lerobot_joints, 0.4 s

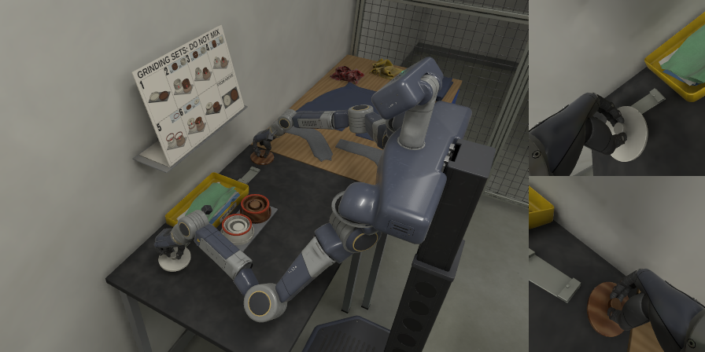R joints 42 73 -94 41 80 -37 2, 685 -384 28, 0 -1 -100, 100 -1 0, 15, tips 15 31 124, 23 60 125, 6 62 125, -10 43 56, -22 41 51. L joints 46 53 -62 74 37 -64 14, 628 293 76, 1 -1 -100, -100 0 -1, 15, tips 15 -29 124, 23 -59 125, 6 -60 125, -10 -42 56, -22 -42 51. Torso joints 604. Base. Camera -92 982 1170, 38 -68 -63, -87 -49 1
{"right_j1.pos": 42.4, "right_j2.pos": 72.6, "right_j3.pos": -94.1, "right_j4.pos": 41.0, "right_j5.pos": 79.9, "right_j6.pos": -37.1, "right_j7.pos": 1.6, "right_grip.pos": 15, "right_thumb_x.pos": 15.1, "right_thumb_y.pos": 31.0, "right_thumb_z.pos": 123.9, "right_index_x.pos": 23.2, "right_index_y.pos": 59.6, "right_index_z.pos": 125.0, "right_middle_x.pos": 5.7, "right_middle_y.pos": 62.0, "right_middle_z.pos": 124.9, "right_ring_x.pos": -10.2, "right_ring_y.pos": 43.1, "right_ring_z.pos": 55.6, "right_little_x.pos": -21.9, "right_little_y.pos": 41.5, "right_little_z.pos": 51.0, "left_j1.pos": 46.4, "left_j2.pos": 52.7, "left_j3.pos": -62.3, "left_j4.pos": 73.6, "left_j5.pos": 37.1, "left_j6.pos": -63.9, "left_j7.pos": 14.5, "left_grip.pos": 16, "left_thumb_x.pos": 15.3, "left_thumb_y.pos": -29.2, "left_thumb_z.pos": 124.2, "left_index_x.pos": 23.3, "left_index_y.pos": -58.6, "left_index_z.pos": 124.9, "left_middle_x.pos": 6.5, "left_middle_y.pos": -60.1, "left_middle_z.pos": 125.2, "left_ring_x.pos": -10.1, "left_ring_y.pos": -42.0, "left_ring_z.pos": 56.2, "left_little_x.pos": -22.0, "left_little_y.pos": -42.1, "left_little_z.pos": 51.0, "t1.pos": 603.6, "forward.pos": 0.0, "left.pos": 0.0, "turn_left.pos": 0.0}

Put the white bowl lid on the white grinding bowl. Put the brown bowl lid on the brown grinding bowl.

{"right_j1.pos": 42.4, "right_j2.pos": 72.5, "right_j3.pos": -94.2, "right_j4.pos": 40.9, "right_j5.pos": 79.9, "right_j6.pos": -37.0, "right_j7.pos": 1.5, "right_grip.pos": 0, "right_thumb_x.pos": 18.1, "right_thumb_y.pos": 62.0, "right_thumb_z.pos": 110.9, "right_index_x.pos": 21.2, "right_index_y.pos": 44.6, "right_index_z.pos": 119.0, "right_middle_x.pos": 5.7, "right_middle_y.pos": 46.4, "right_middle_z.pos": 117.4, "right_ring_x.pos": -10.4, "right_ring_y.pos": 43.3, "right_ring_z.pos": 55.1, "right_little_x.pos": -21.5, "right_little_y.pos": 41.2, "right_little_z.pos": 51.3, "left_j1.pos": 46.7, "left_j2.pos": 50.1, "left_j3.pos": -63.6, "left_j4.pos": 82.2, "left_j5.pos": 32.9, "left_j6.pos": -69.0, "left_j7.pos": 20.4, "left_grip.pos": 0, "left_thumb_x.pos": 19.0, "left_thumb_y.pos": -62.4, "left_thumb_z.pos": 110.0, "left_index_x.pos": 20.6, "left_index_y.pos": -42.7, "left_index_z.pos": 118.1, "left_middle_x.pos": 5.2, "left_middle_y.pos": -44.2, "left_middle_z.pos": 117.1, "left_ring_x.pos": -10.6, "left_ring_y.pos": -41.5, "left_ring_z.pos": 56.8, "left_little_x.pos": -21.7, "left_little_y.pos": -42.1, "left_little_z.pos": 50.9, "t1.pos": 604.4, "forward.pos": 0.2, "left.pos": 0.0, "turn_left.pos": 0.0}
